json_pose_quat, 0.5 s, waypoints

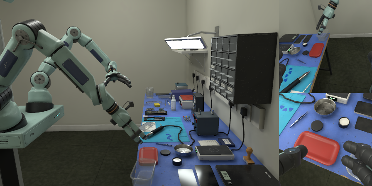R 739 -222 156, 57 27 -78, 33 -94 -9, 66, tips 0 -45 177, 15 43 178, -15 43 178. L 570 218 312, 26 -89 -36, -97 -24 -11, 152, tips 0 92 177, 15 -91 178, -15 -91 178. Camera 809 -1194 572, -6 97 -22, 100 5 -4
{"right": {"position": [0.739, -0.222, 0.156], "rotation": [0.097, -0.931, -0.143, -0.320], "gripper": 0.066, "thumb": [0.000, -0.045, 0.177], "index": [0.015, 0.043, 0.178], "middle": [-0.015, 0.043, 0.178]}, "left": {"position": [0.570, 0.218, 0.312], "rotation": [0.313, 0.631, -0.533, 0.469], "gripper": 0.152, "thumb": [0.000, 0.092, 0.177], "index": [0.015, -0.091, 0.178], "middle": [-0.015, -0.091, 0.178]}}

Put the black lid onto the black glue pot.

{"right": {"position": [0.864, -0.116, 0.074], "rotation": [-0.017, -0.954, -0.203, -0.222]}, "left": {"rotation": [0.313, 0.630, -0.533, 0.469]}}
